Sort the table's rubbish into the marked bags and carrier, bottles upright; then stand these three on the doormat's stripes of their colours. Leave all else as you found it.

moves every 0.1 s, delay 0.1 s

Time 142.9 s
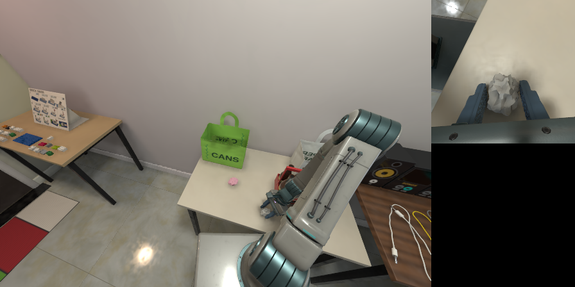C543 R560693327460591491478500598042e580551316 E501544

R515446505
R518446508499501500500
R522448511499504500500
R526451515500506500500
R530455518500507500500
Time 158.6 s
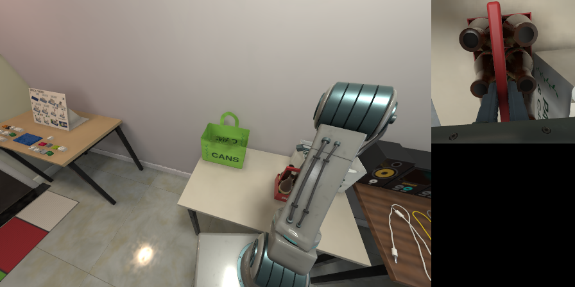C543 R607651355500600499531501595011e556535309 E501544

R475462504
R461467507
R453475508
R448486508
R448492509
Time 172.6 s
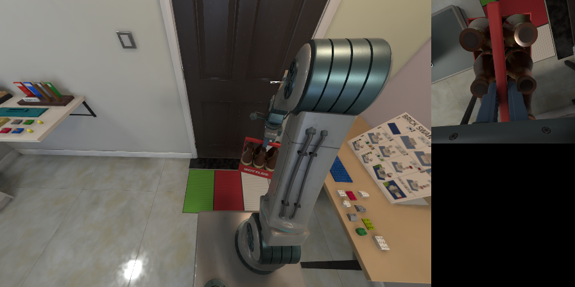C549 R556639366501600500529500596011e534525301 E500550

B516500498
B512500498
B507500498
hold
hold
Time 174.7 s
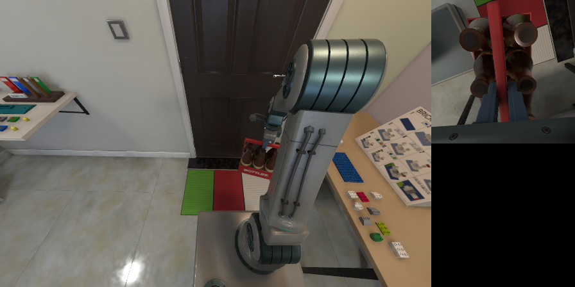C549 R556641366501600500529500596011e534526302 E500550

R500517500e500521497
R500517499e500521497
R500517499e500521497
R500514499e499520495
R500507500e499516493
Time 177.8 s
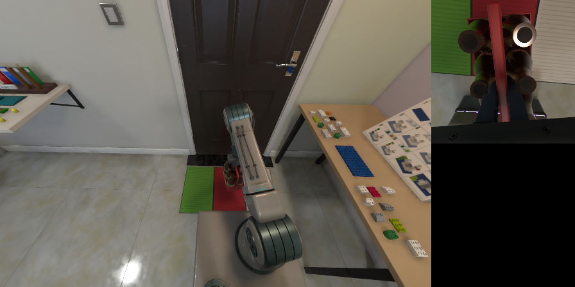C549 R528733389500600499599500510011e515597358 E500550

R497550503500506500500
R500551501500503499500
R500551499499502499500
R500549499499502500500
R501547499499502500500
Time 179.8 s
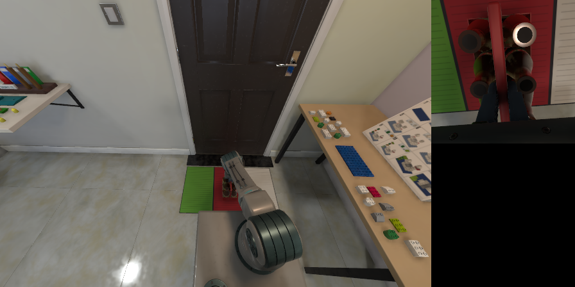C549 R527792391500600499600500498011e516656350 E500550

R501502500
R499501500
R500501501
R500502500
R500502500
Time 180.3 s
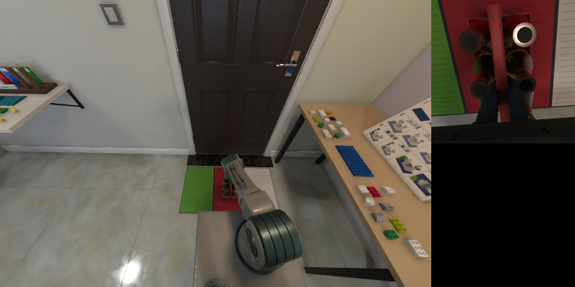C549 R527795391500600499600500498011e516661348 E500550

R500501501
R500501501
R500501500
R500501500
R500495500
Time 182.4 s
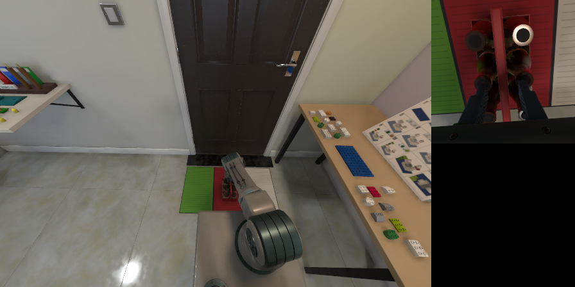C549 R527789391499600500600501498039e515650353 E500550

R500460500500484500500
R500458500500475500500
R500455500500470500500
R501451500500469500500
R501450501499469500500
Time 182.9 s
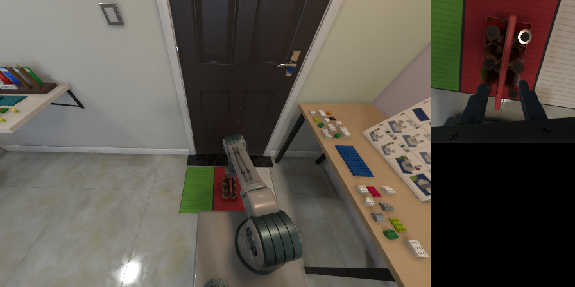C549 R527767391500600500594500534039e518624360 E500550

R502450500499469500500
R503449500500469500500
R505447499500470501500
R509445498500470501500
R511447497500470500500
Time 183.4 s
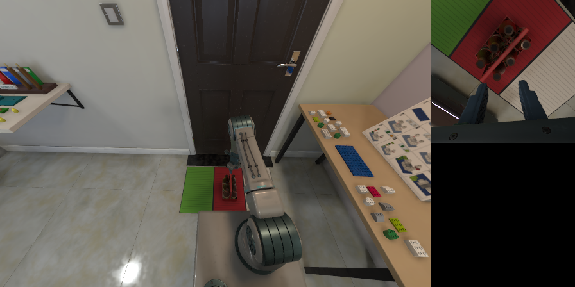C549 R529741391499600500563500578039e524597360 E500550

R512452497500469499500
R512457498501469499500
R515457497501470499500
R518456496501470499500
R520454496501469498500e523459481
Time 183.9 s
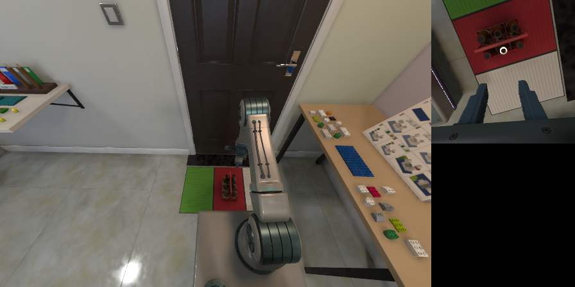C549 R535717389500600502514498599039e531575353 E500550

R521453496501469498500e525459478
R522452495501470499500e525460475
R522452495501470499500e525462473
R523452495501470499500
R522452495501469499500
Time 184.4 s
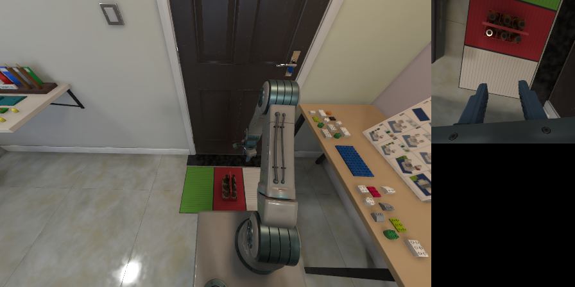C549 R547692387501600505460496591039e544555340 E500550

R522452495501469499500
R522452495501469499500
R522452496501470499500
R522452495501470498540
R522452495501469498540
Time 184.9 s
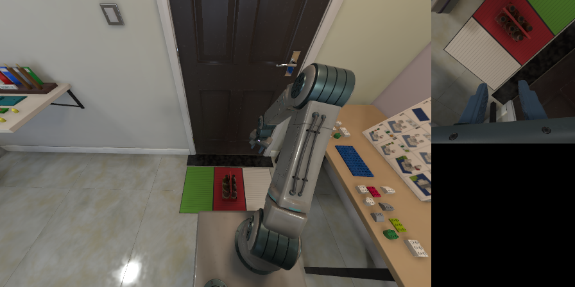C549 R558668384500600508418495557039e556540322 E500550

R522452495501469498540
R523453496501469497530
R522453495501469496500
R522452495502469496500
R522452495501470496500
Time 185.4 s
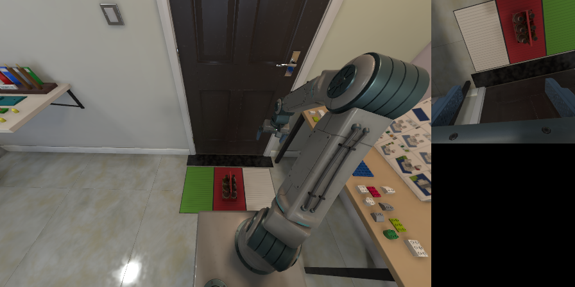C549 R569643381501599510400500506109e561531304 E500550

R523452496501470496500
R522452496501469496500
R523452495501469496500
R522452495502469496500
R522453496502469496500
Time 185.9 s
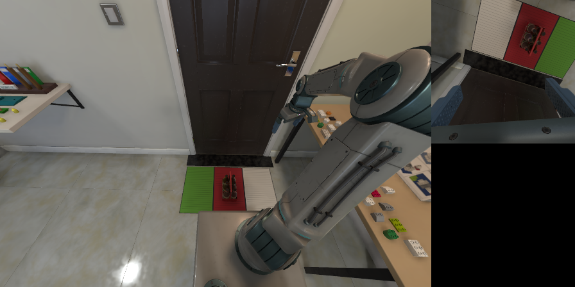C549 R581619379502599513411507454109e559526292 E500550

R523453495501469496500e502497484
R523453495501470496500e504499487
R523453495501470496500
R521453495501470496500
R519457496501473497500
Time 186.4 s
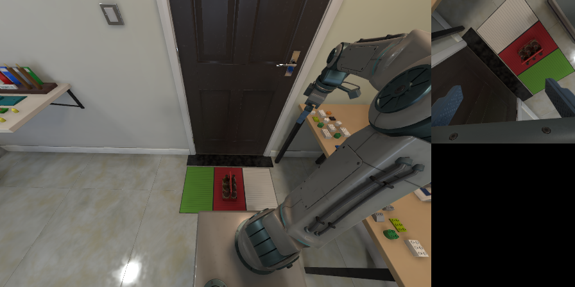C549 R592594376501599516448514415109e560525285 E500550

R515467497501479497500
R510479498501486498500
R505491499500493499500
hold
R500500500500500500500
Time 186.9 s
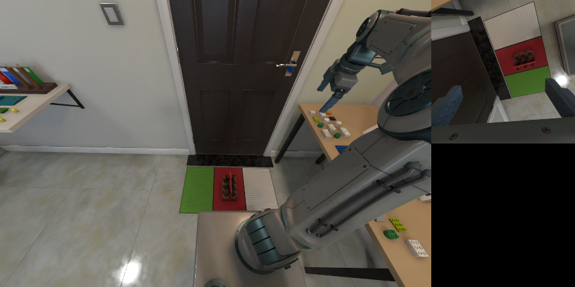C549 R597582375499599517474516405109e562525285 E500550

hold
B499500500
B494500502
B487500505
R500500499 B478500509
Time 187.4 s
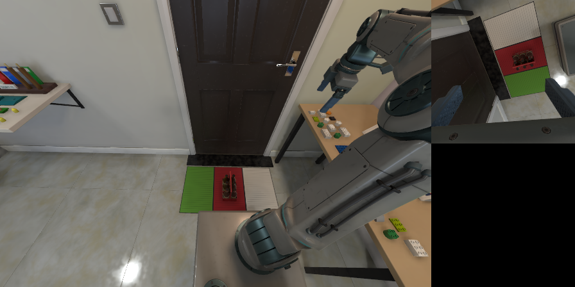C549 R597582375499599517474516405109e562525283 E500550

B469500512
B461499515
B454499517
B448499519
B442499520
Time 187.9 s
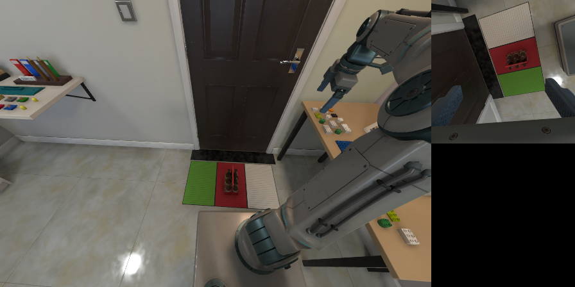C549 R597582375499599517474516405109e562525282 E500550

B437499523
B432498525
B429498526
B426498527
B424498526
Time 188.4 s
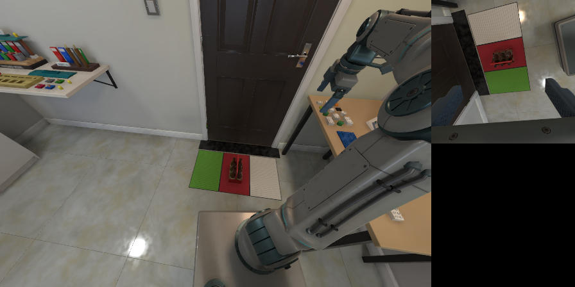C549 R597582375499599517474516405109e562525281 E500550

R500500500 B423498527
B424498527
B426498526
B428498526
B431498525
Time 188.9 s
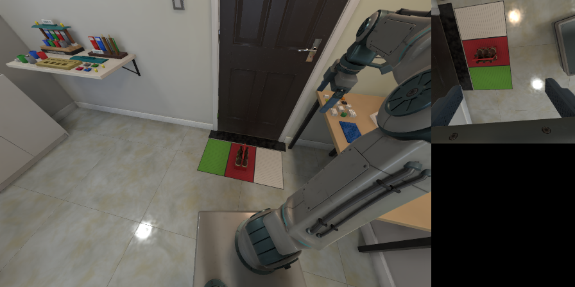C549 R597582375499598517474516405109e562525281 E500550

B435499523
B440499520
B445499519
B451499519
B458499515
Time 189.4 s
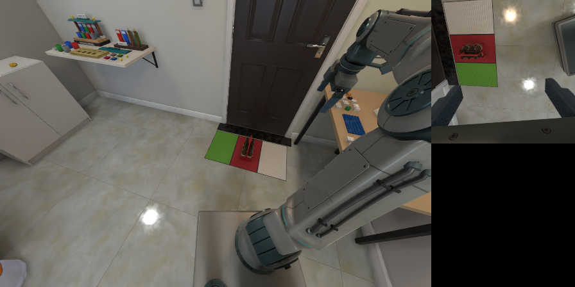C549 R597582375499598517474517405109e562525282 E500550

B466499512
B474500509
B483500505
B491500503
B496500500
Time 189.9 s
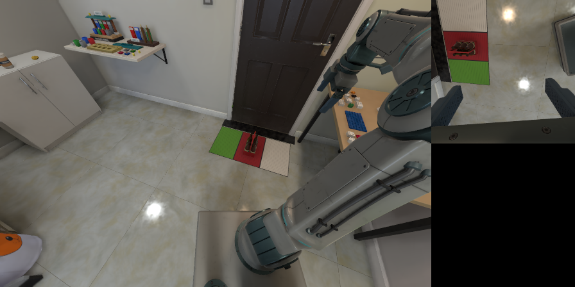C549 R597582375499598517474517405109e562525284 E500550

B494500496
B487500489
B479500481
B473500473
R501499499 B467501466
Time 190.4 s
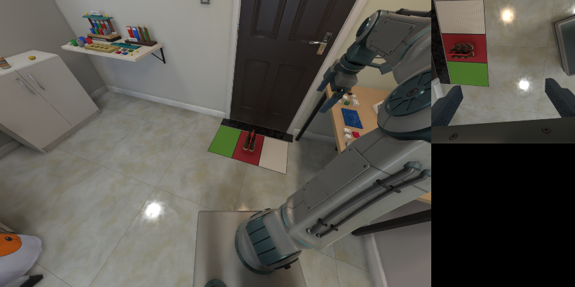C549 R597582375499599517474516405109e563525283 E500550

B460501460
B454502456
R501500499 B449502452
B444503446
B439503442
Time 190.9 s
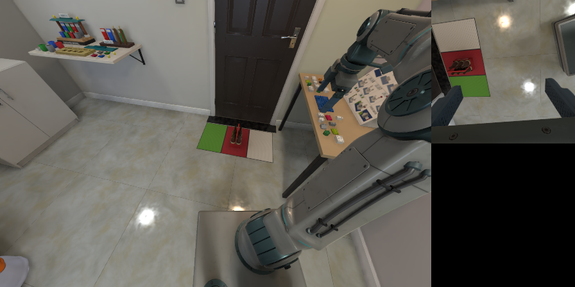C549 R598582375499599517474516405109e563525281 E500550

B435504438
B431504436
B428505433
R500499499 B426505432
B424506429
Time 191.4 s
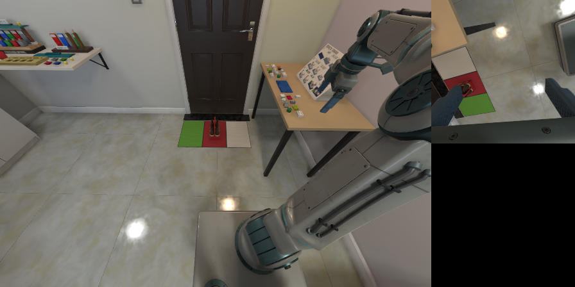C549 R598582375499599517474516405109e563525280 E500550

B423506429
B422506429
B422506431
B422505431
B424505432
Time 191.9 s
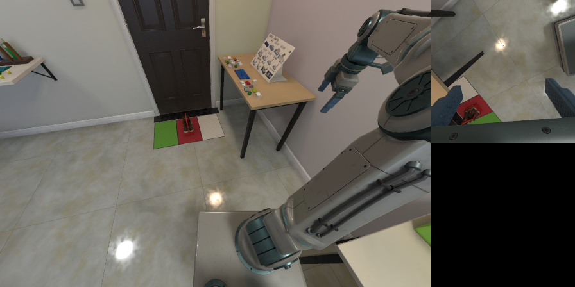C549 R598582375499599517474516405109e563525280 E500550

B426505433
B428505433
B431505437
B434504441
B438504445
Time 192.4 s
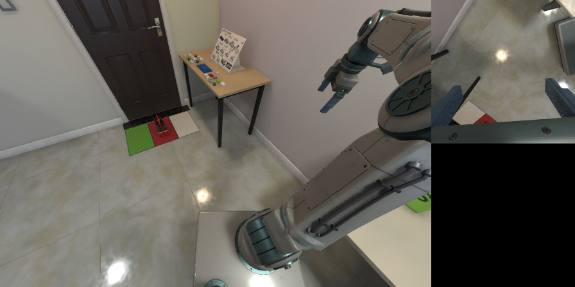C549 R598582375499598517474517405109e563525281 E500550

B443504450
B448503453
B454503460
B459502465
R499500501 B465502470
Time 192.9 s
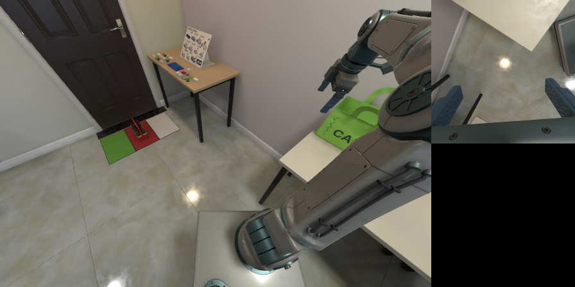C549 R598581375499598517474517405109e563525282 E500550

B472502477
B479501483
R499501501 B485501490
B492501496
hold
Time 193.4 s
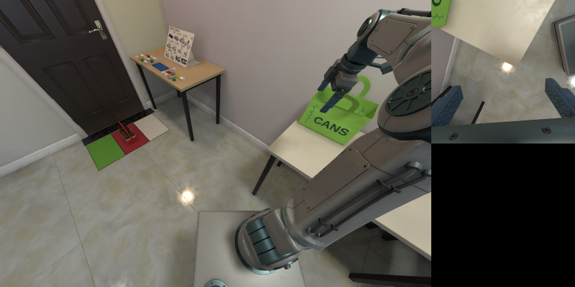C549 R597582375499598517474517405109e562525284 E500550

hold
hold
hold
hold
hold
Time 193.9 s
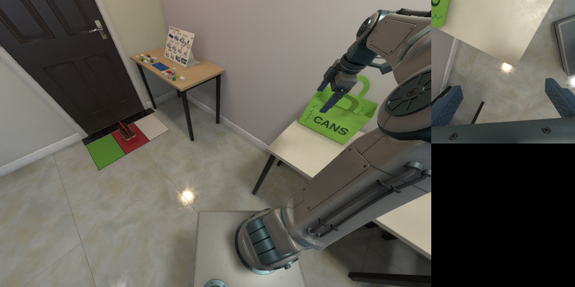C549 R597582375499599517474516405109e562525284 E500550

hold
hold
hold
hold
B502500497
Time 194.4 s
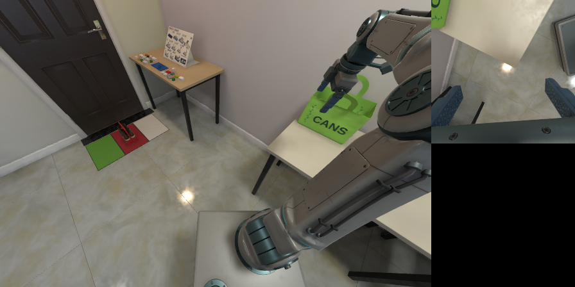C549 R597582375499599517474516405109e562525284 E500550

B507500488
B516500474
B525499456
R501501501 B533498439
R502500500 B538497425
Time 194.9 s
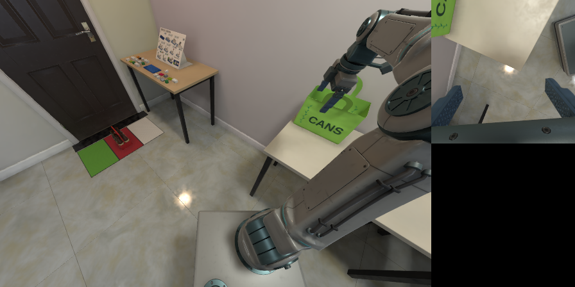C549 R597582375500598517474517405109e562525284 E500550

R502500499 B543496417
B547495412
B550494410
B550494411
R501500500 B549494416
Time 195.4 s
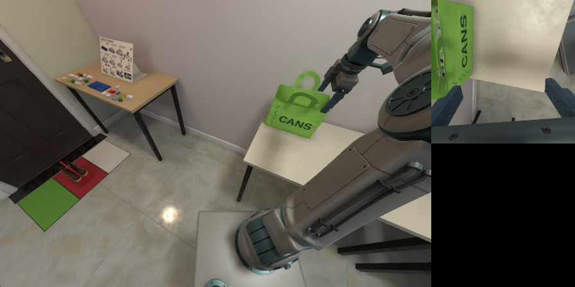C549 R598582374499599517474516405109e562525284 E500550

B546495423
B541495432
B535496443
B528496456
R499500500 B521497472
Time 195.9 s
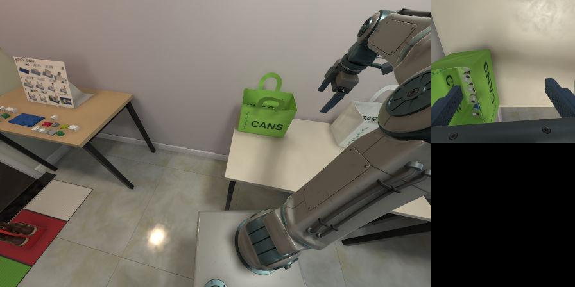C549 R598582374499599517474516405109e562525284 E500550

B512498486
R498499500
hold
hold
hold
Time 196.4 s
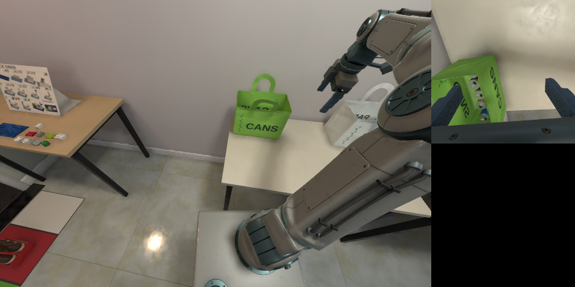C549 R597582375499598517474517405109e562525284 E500550

hold
hold
hold
hold
hold
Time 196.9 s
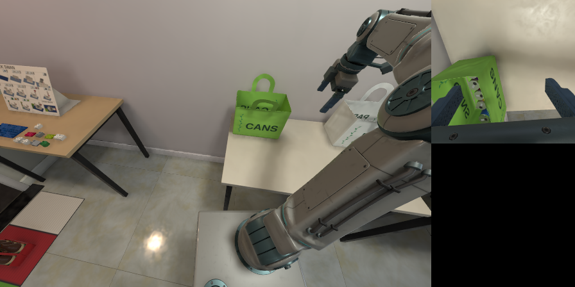C549 R597582375499599517474516405109e562525284 E500550

hold
R492499511499499500500 B500500500
R483498524
R474499537498498500500
R470500541498498499500
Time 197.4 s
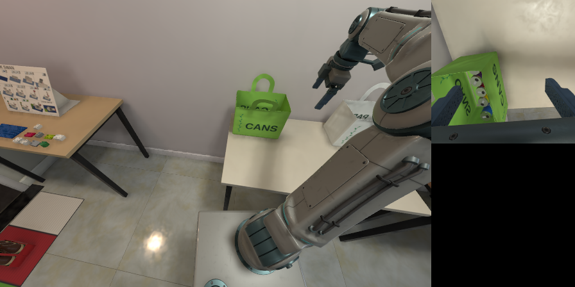C549 R592581383499599516475515404109e565528291 E500550

R467503544498497499500
R467507545498497499500
R468511544497497499500
R469515544497497499500
R469519542498497499500
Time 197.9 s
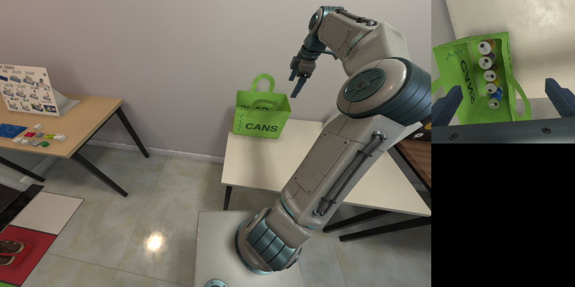C549 R575585405500599511480510402109e566538312 E500550

R470522541498497500500
R471525538498497500500
R473527536498497499500
R479523527
R485516519
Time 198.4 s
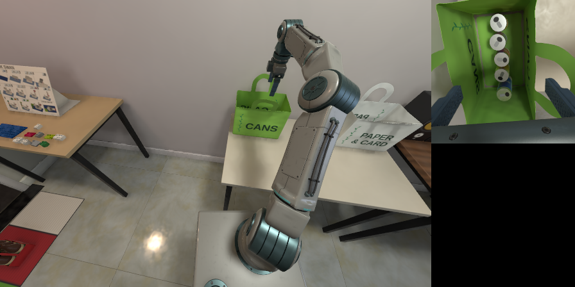C549 R562597424501600507485507401109e560552333 E500550

R493507509500499500500
hold
R500500500
hold
R500501498
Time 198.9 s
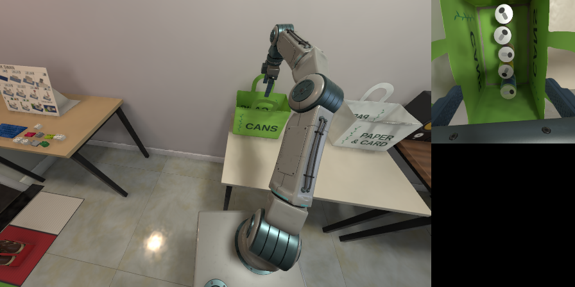C549 R560599426501600507486507401109e559554336 E500550

R499508490502501500500
R498517480504501499500
R497525475506501499500e514472464
R497531479507500499500
R498535488508500499500
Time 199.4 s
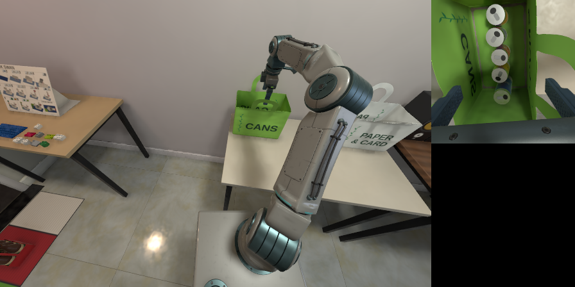C549 R559609418502599514485514402109e564544323 E500550

R499533498509500499500
R502523515510500499500
R505512529511500499500
R506505538512500498500
R506503539513500498500
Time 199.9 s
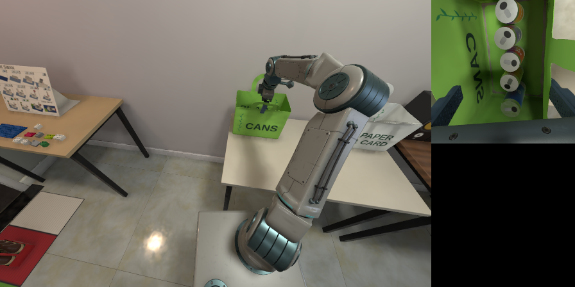C549 R560619427505595532485532406109e565544323 E500550

R505504537515500498500
R505506534517500497500
R504507527516500497500
R503508521512500498500
R502508512501500500500
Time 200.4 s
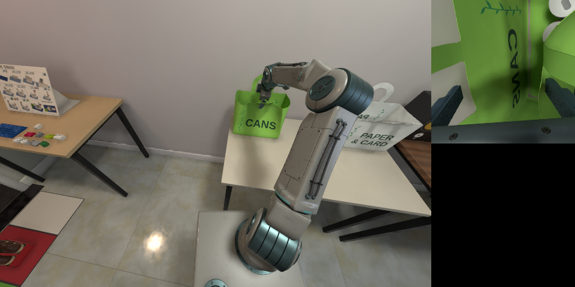C549 R563622442508584554487555417109e564547327 E500550

R501508506489500502500
R500507501482500503500
R500508498481500503500
R498507496482500502500
R499506494484500502490
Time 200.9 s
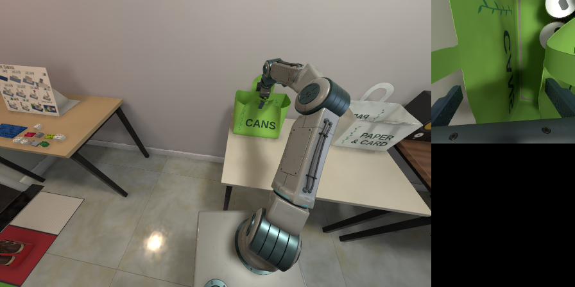C549 R563626443505595531485531406109e564559338 E500550

R499506491485500502490
R498505487486500502460
R497503480487500502460
R496501474489500502490
R497499473490500501490
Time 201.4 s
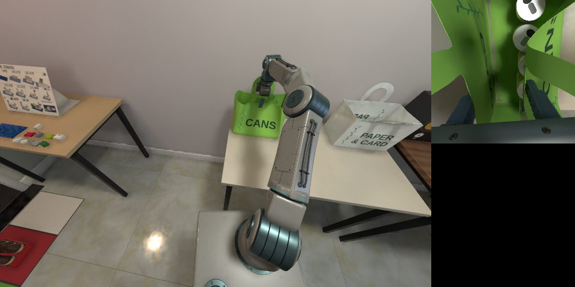C549 R561628435501600508485508401060e562565343 E500550

R497500477492500501490
R497500487495500501490
R499500494498500501490
R500500500500500500490
R500500500500500500490
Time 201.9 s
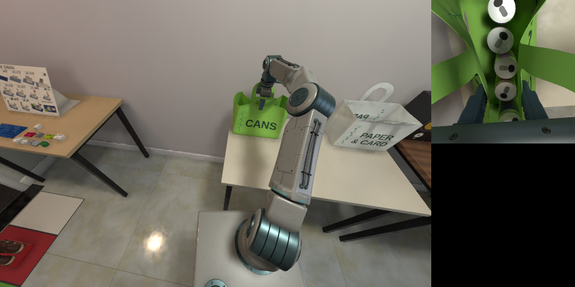C549 R560628429500600500485500401041e563563341 E500550

R500500500500500500490
R500500500
hold
hold
R500500500500500500490
R500500500500500500490
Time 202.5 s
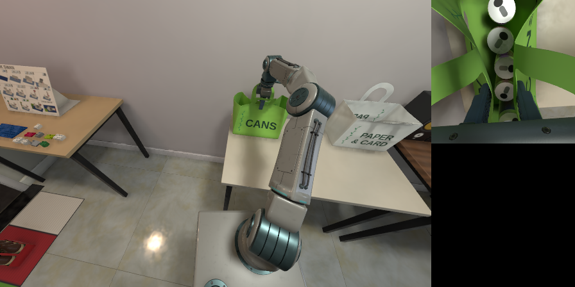C549 R560628429500600500485500401029e563563341 E500550

R500500500500500500490
R500500500500500500490
R500500500500500500491
R500500500500500500494
R500498500500500500494
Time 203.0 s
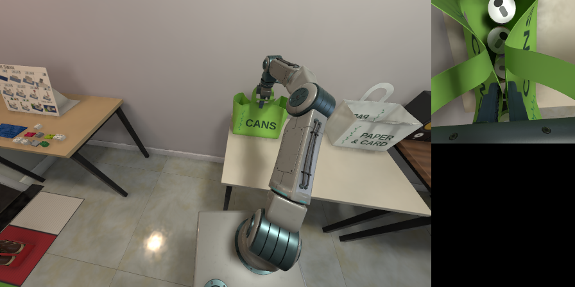C549 R560628429500600500485500401002e563563341 E500550

R501487500
R501474499500501500500
R504464494e500491494
R507461489500502500500e503487489
R514463481500504500500
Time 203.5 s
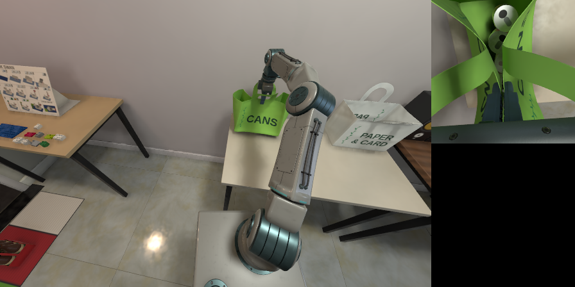C549 R561617427500600500484500401002e563560339 E500550

R518468473500506500500
R525476463500509500500
R529484456500512500500
R532490452500512500500
R532493451499511500500
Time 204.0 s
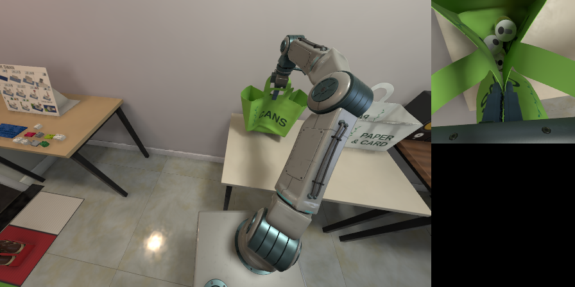C549 R573605410500600500469500405002e568544320 E500550

R533494450499511500500
R533495451500511500500
R533496451500510500500
R533497451500510500500
R533497451499511500500
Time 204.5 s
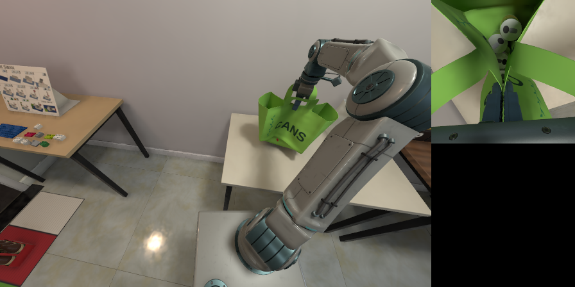C549 R589603385500600501452500412002e568532299 E500550

R532496451499511500500
R530497455499510500500e494489472
R527498460500508500500
R521498470500506500500
R513498479500504500500
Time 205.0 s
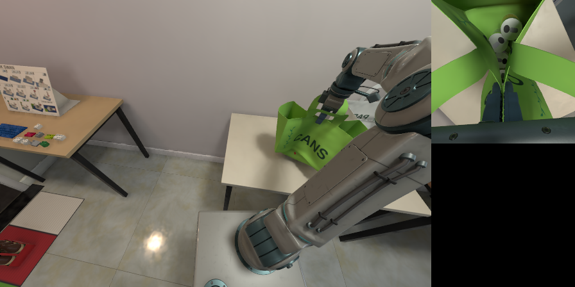C549 R604602363500600500438500422002e564526286 E500550

R506499490
R503499496499501500500
hold
hold
hold
